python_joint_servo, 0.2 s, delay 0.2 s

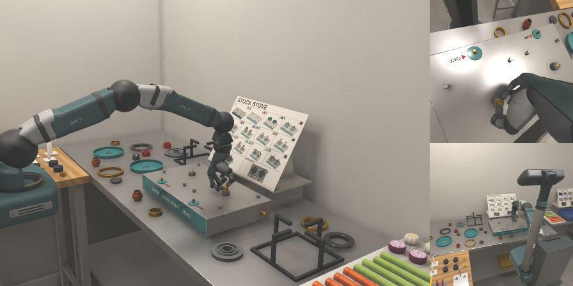R joints 11 61 54 65 -121, 696 -163 98, 20 -56 -80, -28 75 -60, 6, tips 18 32 106, 18 64 107, 7 43 69. Torso joints 684. Base. Camera -192 -1277 695, 57 77 -29, 80 -59 1
arm.servo_j([0.196, 1.069, 0.937, 1.141, -2.115])
arm.gripper.move(0.006)
arm.move_thumb(0.018, 0.032, 0.106)
arm.move_index(0.018, 0.064, 0.107)
arm.move_middle(0.007, 0.043, 0.069)
torso.move(0.684)
base.move(0.000, 0.000, 0.000)

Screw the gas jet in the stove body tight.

arm.servo_j([0.213, 1.192, 0.703, 1.248, -1.303])
arm.gripper.move(0.002)
arm.move_thumb(0.018, 0.035, 0.105)
arm.move_index(0.019, 0.061, 0.106)
arm.move_middle(0.007, 0.043, 0.070)
